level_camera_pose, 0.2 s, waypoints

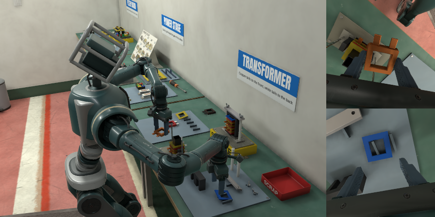R 194 900 1129, 0 100 0, 19 0 -98, 76. L -38 823 1471, 0 100 0, -70 0 72, 57. Base. Camera 1776, -2 43 90, 100 4 0
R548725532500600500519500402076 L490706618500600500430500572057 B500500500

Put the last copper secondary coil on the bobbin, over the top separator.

L499706613500600500452500588046
